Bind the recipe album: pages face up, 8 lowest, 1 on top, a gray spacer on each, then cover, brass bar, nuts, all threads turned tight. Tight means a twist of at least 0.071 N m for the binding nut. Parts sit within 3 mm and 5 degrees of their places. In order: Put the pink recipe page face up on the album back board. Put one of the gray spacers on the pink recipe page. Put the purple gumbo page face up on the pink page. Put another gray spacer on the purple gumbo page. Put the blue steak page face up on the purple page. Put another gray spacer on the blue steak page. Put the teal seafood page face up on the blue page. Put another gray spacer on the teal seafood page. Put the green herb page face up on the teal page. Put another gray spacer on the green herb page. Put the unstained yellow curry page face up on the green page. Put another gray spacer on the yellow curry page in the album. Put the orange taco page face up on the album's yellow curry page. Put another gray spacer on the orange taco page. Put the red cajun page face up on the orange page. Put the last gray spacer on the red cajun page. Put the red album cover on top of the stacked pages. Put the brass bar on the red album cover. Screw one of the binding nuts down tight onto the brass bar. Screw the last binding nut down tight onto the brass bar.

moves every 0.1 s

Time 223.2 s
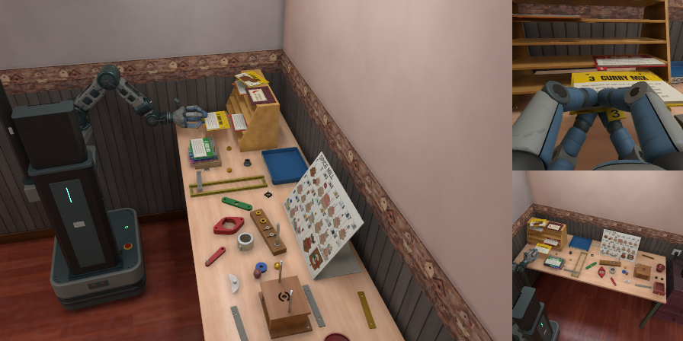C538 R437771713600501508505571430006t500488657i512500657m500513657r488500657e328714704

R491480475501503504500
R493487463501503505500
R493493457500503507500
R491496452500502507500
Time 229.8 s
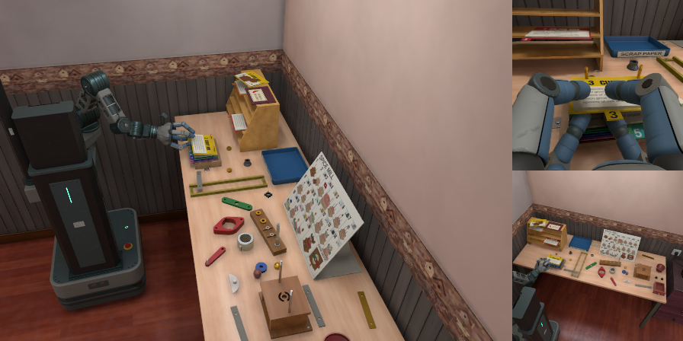C538 R426775669598520509493567426031t500475658i525500658m500525657r475500657e324708672

R488502497i499500500m500499500r501500500
R488504497
R489505497
R490506498
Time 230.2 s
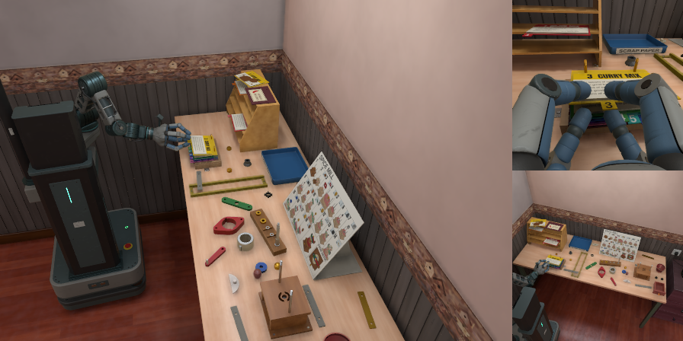C538 R421776668598519509493567426029t500476658i524500657m500524657r476500657e322708671

R492506498
R494505498
R495500499
R495493498
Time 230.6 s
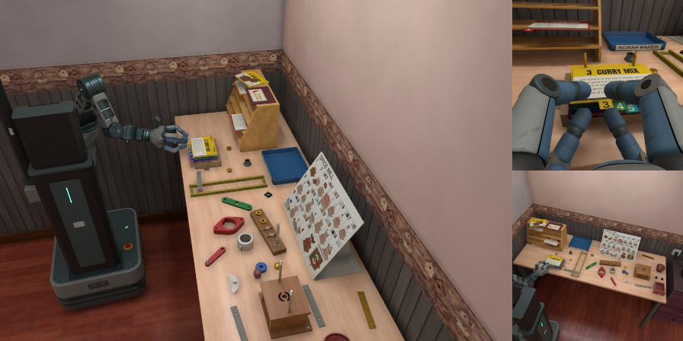C538 R418777667598519509493567426029t500476658i524500657m500524657r476500657e321709669

R495486498
R494481498
R494481499
R495484499
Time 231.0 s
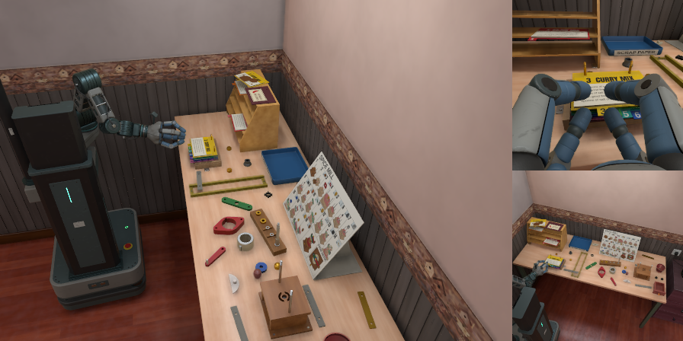C538 R415771666598519509493567426029t500476658i524500657m500524657r476500657e316704672

R497490499
R499495499
hold
hold
R500499500t500494500i506500500m500506500r494500500
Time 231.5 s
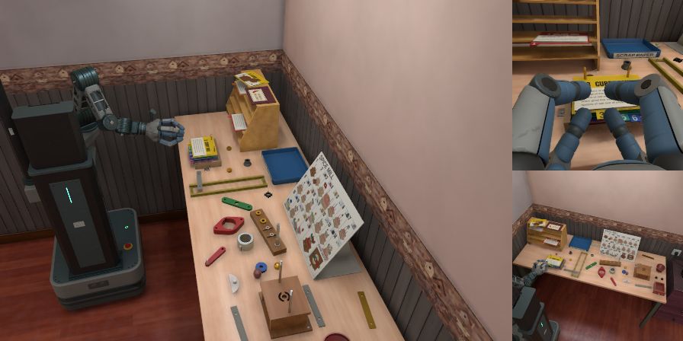C538 R414768666598520509493567426029t500476658i524500657m500524657r476500657e314703674

R500498500t500493500i507500500m500507500r493500500
hold
Rt500497500
hold
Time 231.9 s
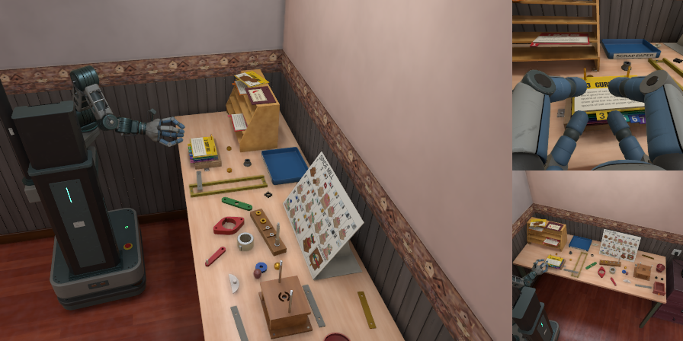C538 R414767666598519509493567426043t500469658i531500658m500531657r469500657e313703674

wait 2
R501499501499500500500
R504498503495497501500
R508495505488493504500
R511493506480488507500e501489510
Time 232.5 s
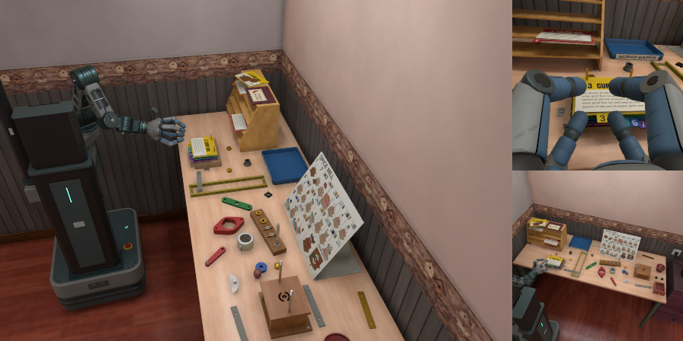C538 R416767667597523512495561421043t500469658i531500658m500531657r469500657e313702676

R512491505473485509500e503485513
R511492498469484511500e502486513
R506490490467484513500e499488513
R499488483468485514500e497490512
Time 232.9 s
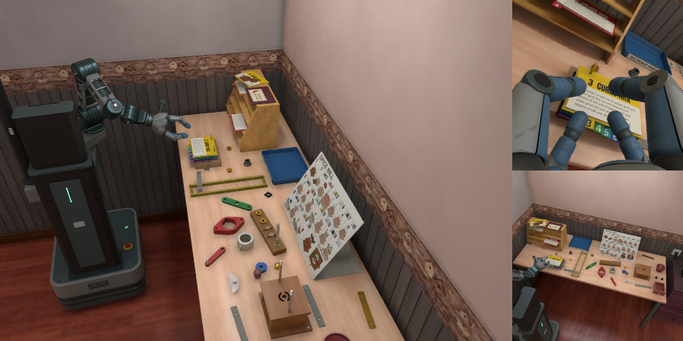C538 R420764667588544518509522403043t500469658i531500658m500531657r469500657e314696681

R495488477471487514500e496493510
R492487475476490513500e496496507
R490489479482494510500e496498504
R492492487488496507500
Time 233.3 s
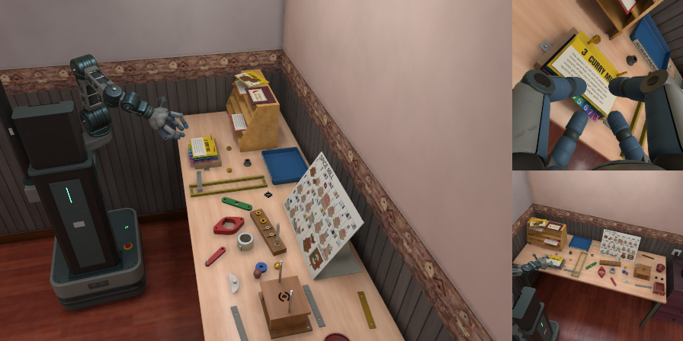C538 R416759657575565511523489403043t500469658i531500658m500531657r469500657e312693685

R496496494
hold
R500500500500500500500
hold
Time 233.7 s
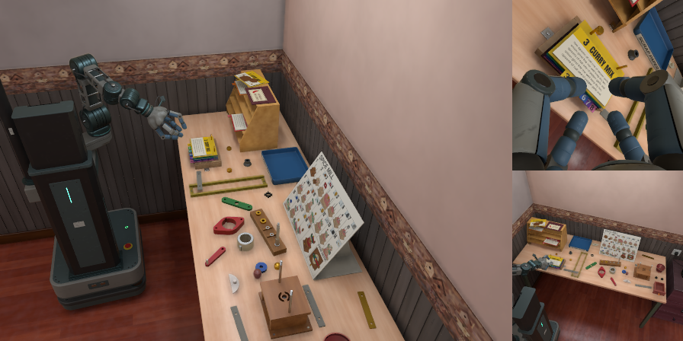C538 R415758655573568509525485404043t500469658i531500658m500531657r469500657e311693685

hold
R500500500
B497500501
B491500502
B484500502
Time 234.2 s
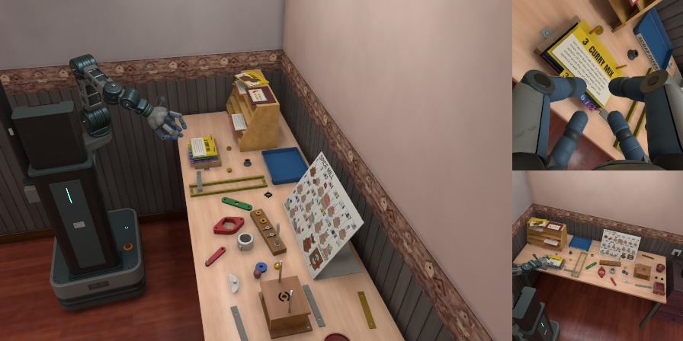C538 R416758654573568509525485404043t500469658i531500658m500531657r469500657e312693683

B478500503
R500500499 B473500503
B468500504
B462500505
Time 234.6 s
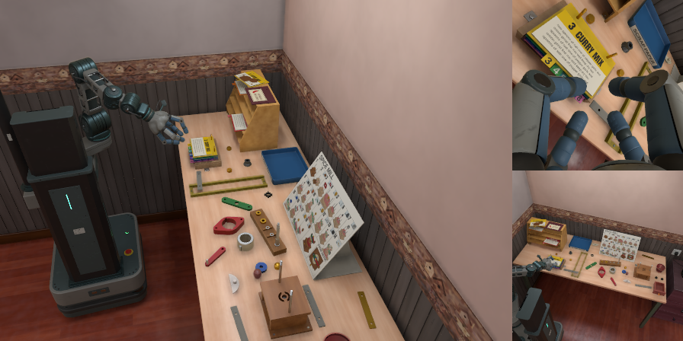C538 R419758644573568509526485405043t500469658i531500658m500531657r469500657e315693672

B457500506
B452500506
B448500506
B444499507
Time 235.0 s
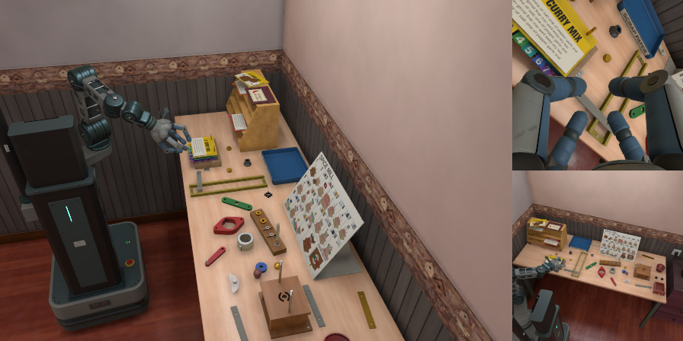C538 R425758626573568511527485405043t500469658i531500658m500531657r469500657e320693653

B440499507
B437500506
B434500505
B432499508
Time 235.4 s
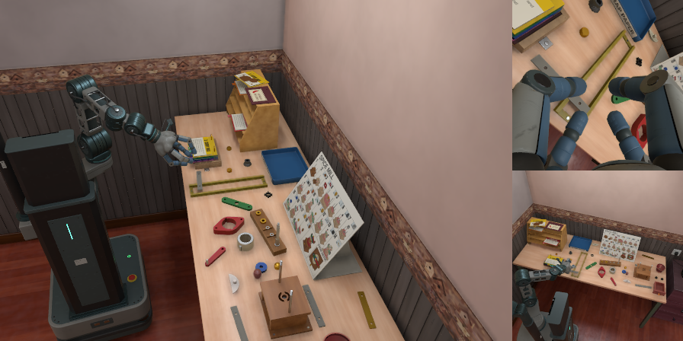C538 R434758602573568512529485406043t500469658i531500658m500531657r469500657e329693627

B430499509
B429499507
B429499507
B428499508
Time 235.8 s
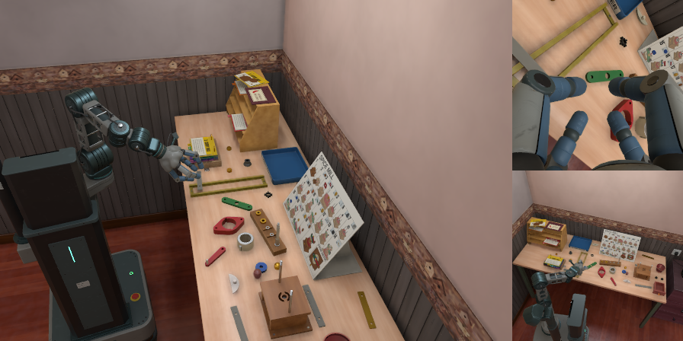C538 R444758576572568514532486406043t500469658i531500658m500531657r469500657e338693598

B428499507
B429500507
B431500507
B433499508
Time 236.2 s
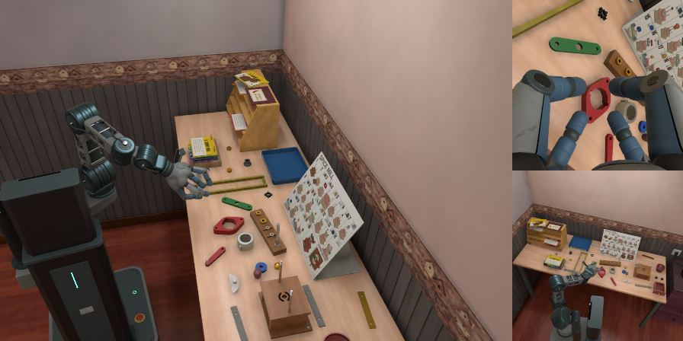C538 R456758550572568516534486407043t500469658i531500658m500531657r469500657e349693569

B435499508
B437500506
B441500505
B445500507
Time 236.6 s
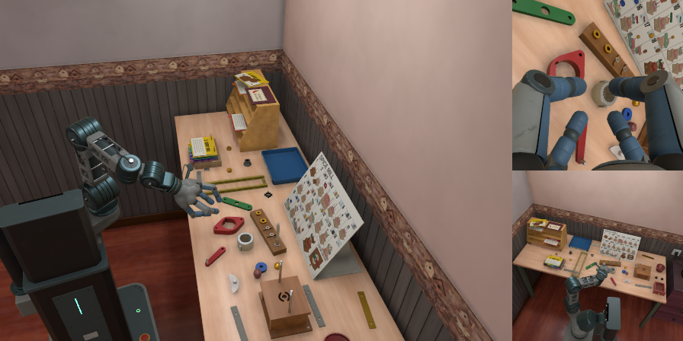C538 R466758527572568517536486408043t500469658i531500658m500531657r469500657e359693544

B449500507
B453500506
B457500505
B463500504
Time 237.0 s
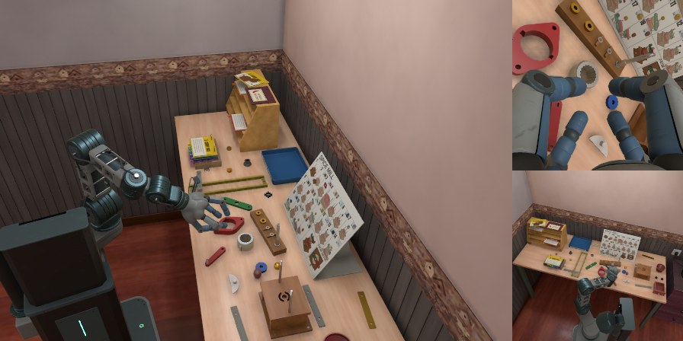C538 R474758510571568519538486409043t500469658i531500658m500531657r469500657e367693525

B468500504
B474500504
B480500503
B486500501
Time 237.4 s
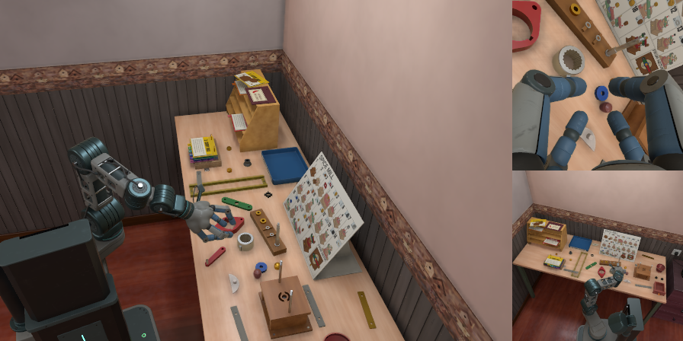C538 R479758500571568520539486409043t500469658i531500658m500531657r469500657e372693514

B491500501
hold
hold
hold
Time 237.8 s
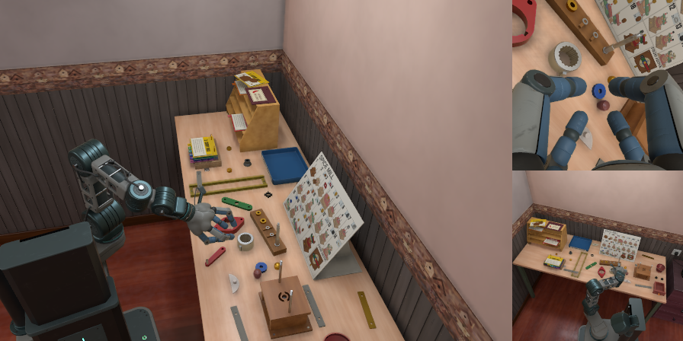C538 R480758498571568520539486409043t500469658i531500658m500531657r469500657e373693512

hold
hold
R501500499
R504502493497499502500
R509506485494497504500
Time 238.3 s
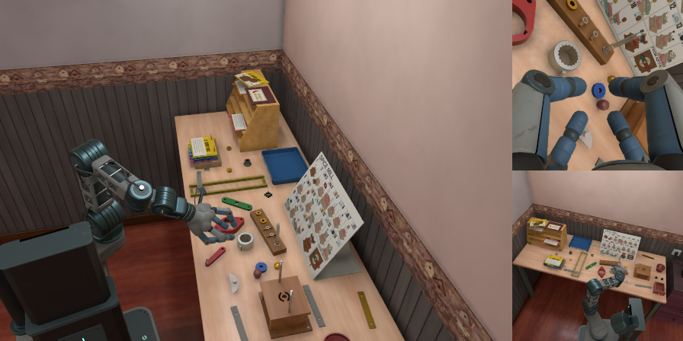C538 R480759497570569519540484409043t500469658i531500658m500531657r469500657e374693512

R514510475491495506500
R518512465488494508500
R520514457485493511500
R521515450484491513500e541504469
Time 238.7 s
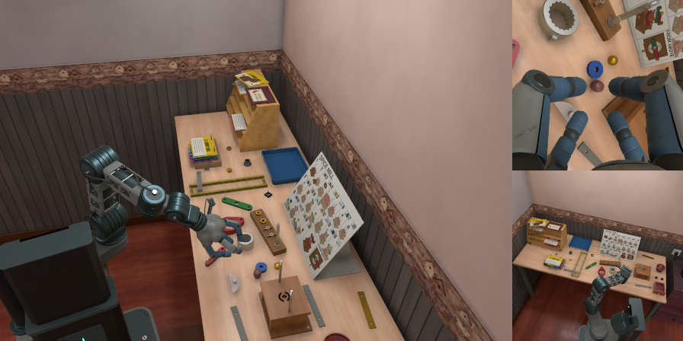C538 R487764483560579512550475417043t500469658i531500658m500531657r469500657e386695504

R521516445484490515500e545505464
R519516440485489516500e547509461
R516515442487488517500e547512460
R512513443489488518500e545514459
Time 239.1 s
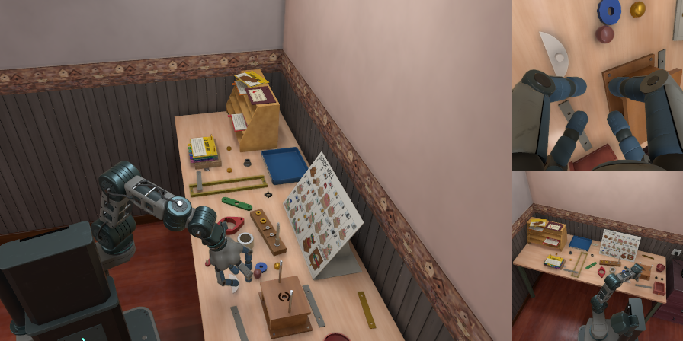C538 R494771458538592502569473433043t500469658i531500658m500531657r469500657e405698487

R509512447492489517500e541515460
R505510454494489516500e536516462
R501509461496490515500e531516466
R499508467499491513500e526516470
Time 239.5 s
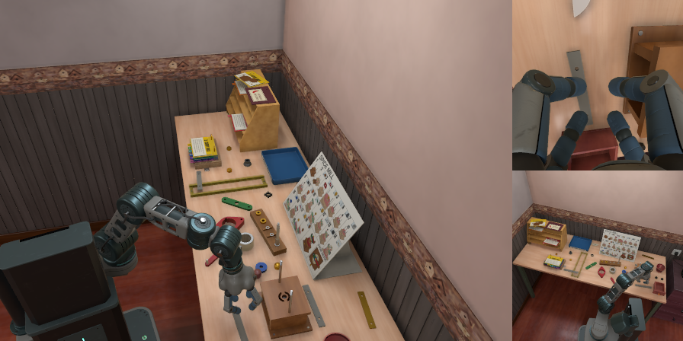C538 R495776438514599498584487447043t500469658i531500658m500531657r469500657e420705470

R498506475500493511500e521514475
R498504482501494508500
R498503488501496506500
R498502493
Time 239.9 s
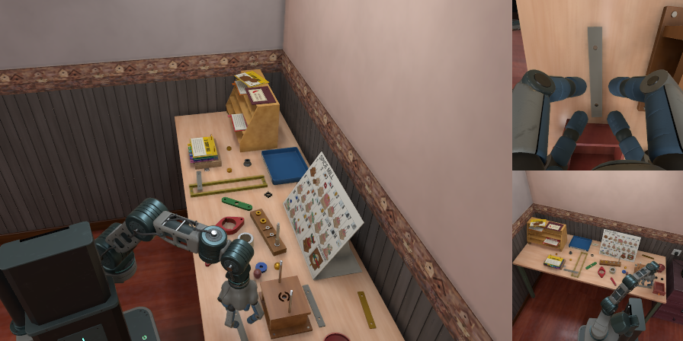C538 R493778429501600500589499455043t500469658i531500658m500531657r469500657e428711461

R499501498500499501500
hold
hold
hold
